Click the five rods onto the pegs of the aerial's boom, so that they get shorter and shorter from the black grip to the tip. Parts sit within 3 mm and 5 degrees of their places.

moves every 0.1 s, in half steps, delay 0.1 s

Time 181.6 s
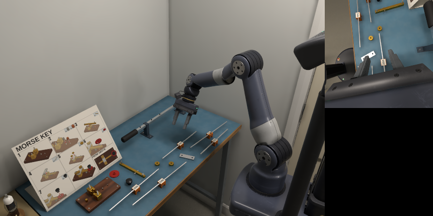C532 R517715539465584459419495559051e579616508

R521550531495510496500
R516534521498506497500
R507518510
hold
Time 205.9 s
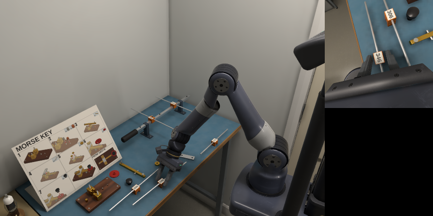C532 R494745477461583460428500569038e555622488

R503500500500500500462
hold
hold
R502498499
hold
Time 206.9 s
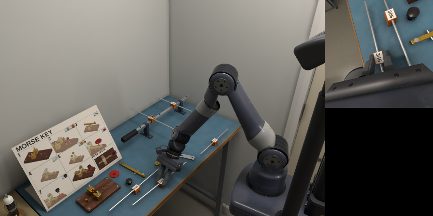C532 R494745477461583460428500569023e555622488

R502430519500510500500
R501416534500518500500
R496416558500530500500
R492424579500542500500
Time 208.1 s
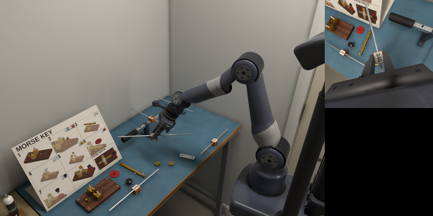C532 R485712523444583501502500600023e575611488

R461496598500550500500
R457498598501548502500
R454504598501548502500
R455508592500548500500
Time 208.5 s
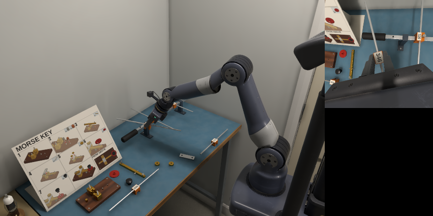C532 R475712545448583521537500593023e568616494

R459514582500542500500
R464518568501534502500
R475522547501524502500
R487522525500514500500
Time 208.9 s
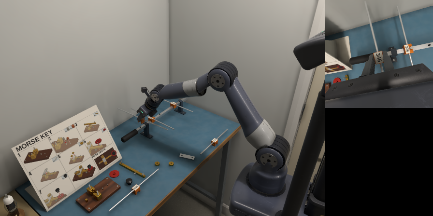C532 R467716562456583535562500578023e556625501

R496512511
R501504502
hold
hold
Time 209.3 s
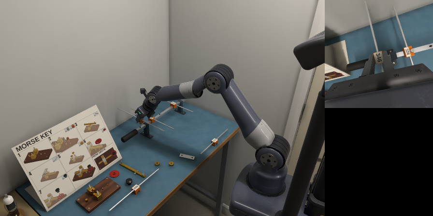C532 R465718564458583536565500576023e553628503

hold
hold
hold
R503498498
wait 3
R502510496
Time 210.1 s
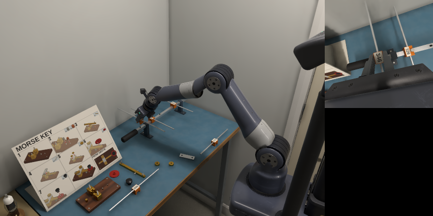C532 R465718564458583536565500576023e553628503

R501522494
R502526496
R503524498500502500500
R502518499
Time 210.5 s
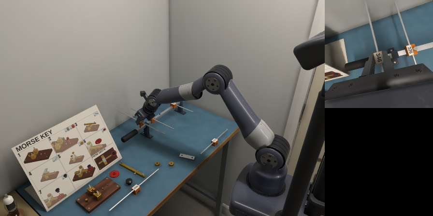C532 R465722563458583536565500576023e552630503

R502514499
R502512499
R502512499
R502512499
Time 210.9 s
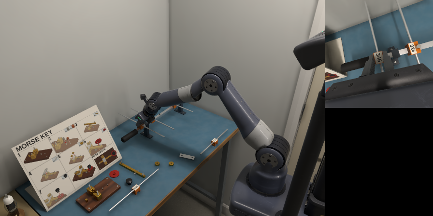C532 R465726563458583537566500575023e551631504

R503510500
hold
hold
R502510499
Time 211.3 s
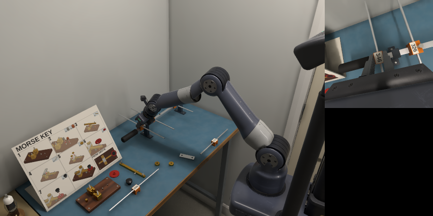C532 R465728563458583537566500575023e550632504

R502518499
R502526499
R502534499
hold
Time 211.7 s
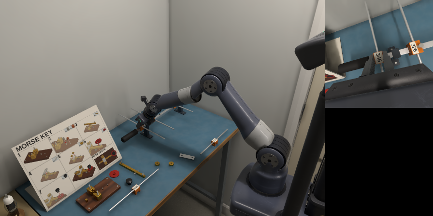C532 R465729563457582537566500575023e550632505

hold
R502522499
R502512499
R502504499
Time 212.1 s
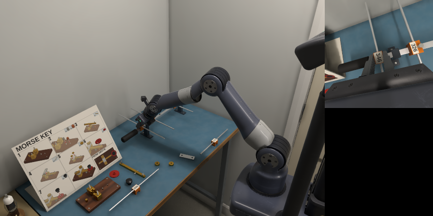C532 R465729563457582538566500575023e550632505

R502498499
R502494499
R502492499
hold
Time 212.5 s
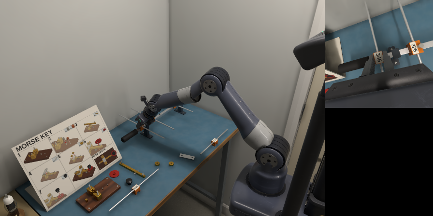C532 R465729563458583537566500575023e550632504

hold
R502492499500500500513
hold
hold
hold
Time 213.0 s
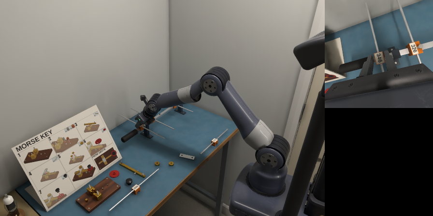C532 R465727563458583537566500575036e550632504

hold
hold
hold
R503476498
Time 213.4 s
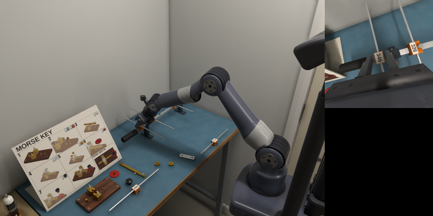C532 R465728563458583537566500575036e550632504

R502454493500496500513
R503442468500484500500
R502442440500470500500
R504450419501458502500
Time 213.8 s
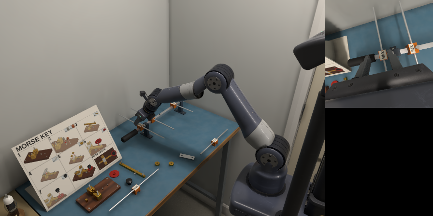C532 R465718558455583533560500580049e553628502

R505466408501452502500
R504478404500450500500
R505484401500450500500
R505490401500450500500
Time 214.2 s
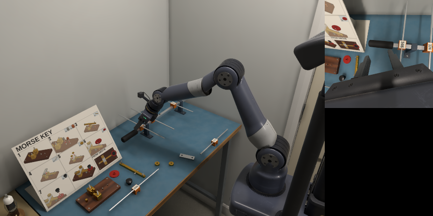C532 R465711538446583516528500596049e561620495

R505494401500450500500
R508498401498450501500
R509502403498450501500
R508506401500448500500
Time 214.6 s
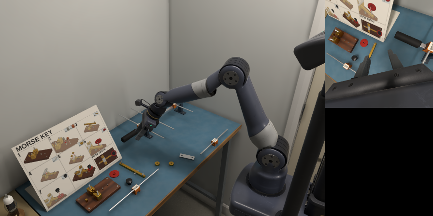C532 R466711516443582495491500600049e564616490

R509510403500450500500
R510514404500450500500
R510520404500450500500
R511528406498452501500
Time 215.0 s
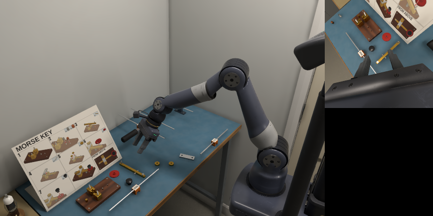C532 R468713495449582474454499589049e563616486

R511536406498452501500
R511548422500458500500
R508554438500468500500
R505548464497482500500
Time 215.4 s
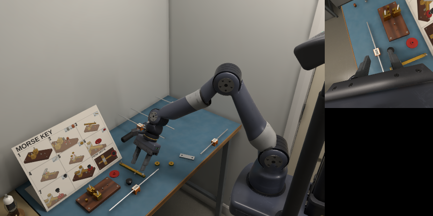C532 R470723476460582459428499569049e557619483

R503538485499492498500
R503520498500496500500
hold
hold
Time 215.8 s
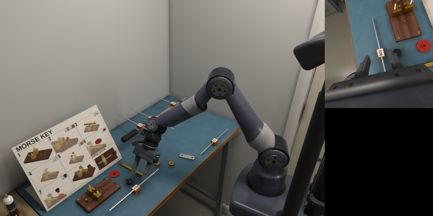C532 R470730472463582456423500564049e551623483

hold
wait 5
R499514498500502500485
R495532494
R493542490
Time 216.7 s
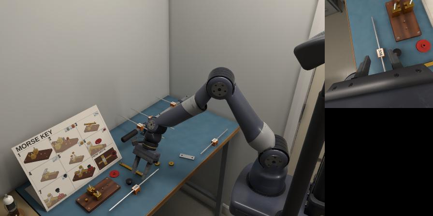C532 R470731473463582456423500564047e551624483

R492542489
R492540489500502503500
R492534489
R496528491500500500500
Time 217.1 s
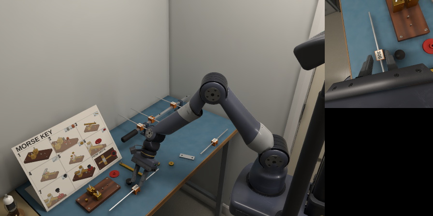C532 R467740470462582456424500565034e545629483

R497524492
R498512497
hold
hold
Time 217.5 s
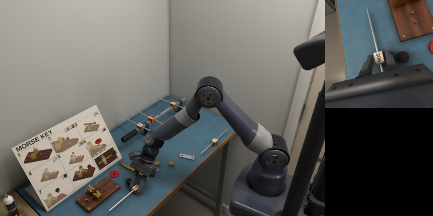C532 R466746469463582456424500565034e541632483

R503498500500500500466
R503498500
hold
hold
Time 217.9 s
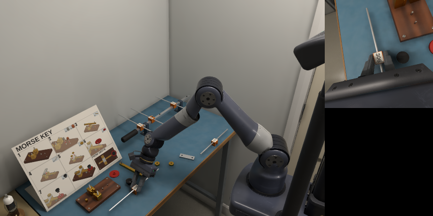C532 R466746469463582457424500565024e541632483

hold
hold
R504476502
R505454506500502500500
R507434522500508500500
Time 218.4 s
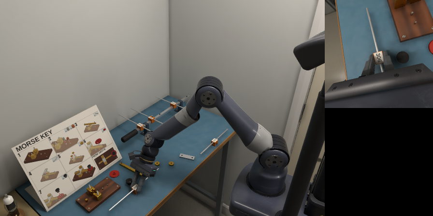C532 R466744469463582456424500565023e542631483

R510424546500516500500
R514422575500526500500
R518428597500534500500
R521442610500540500500
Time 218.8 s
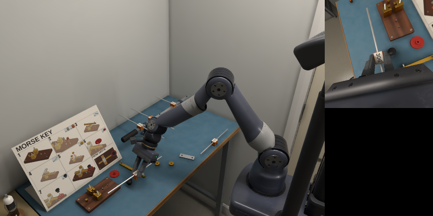C532 R468729478458582461432500574023e553622484

R523454619500544500500
R522462621500544500500
R525468625500544500500
R525474625501544502500
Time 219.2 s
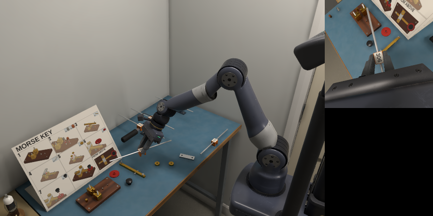C532 R472718504448582476459500591023e563616490

R524478627501546502500
R526484626500546500500
R527486628500546500500
R527490628502546499500
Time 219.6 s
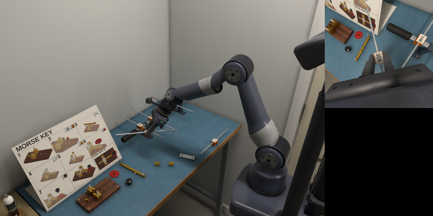C532 R478713531442582495492500600023e569615495

R527494631502548499500
R528498629500548500500
R529500627500546500500
R529504624502544499500
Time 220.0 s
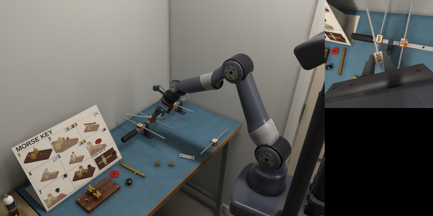C532 R484712560445582515528501596023e570618503

R528510622502544499500
R524516605501538502500
R520520583501532502500
R514522557502522499500
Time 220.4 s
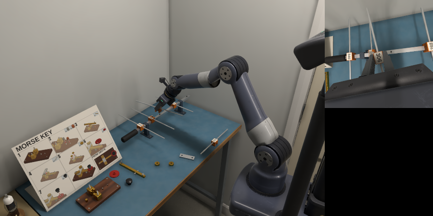C532 R490714586452582532556501583023e568624512

R507520532502512499500
R505512514
hold
hold
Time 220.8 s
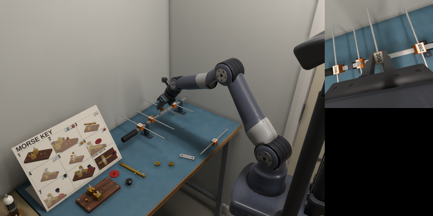C532 R492718595457582537565500576023e566628517

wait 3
R500498497
R501498494
hold
R502498499
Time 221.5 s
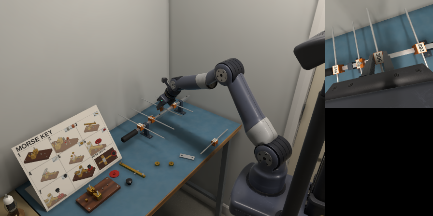C532 R492718594457582537565500576023e566628517

hold
R502500499
R500510497498502501500
R498522497498504501500
R498524497
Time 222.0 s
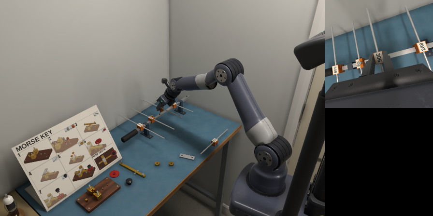C532 R491720594457582537566501575023e565628517

R500522497
R502520499
R502516499
R502512499
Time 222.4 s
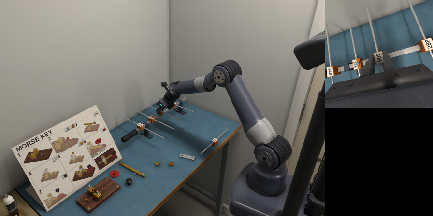C532 R491726594457582538566501575023e564630518

R502510499
R503512500
R503512500
hold
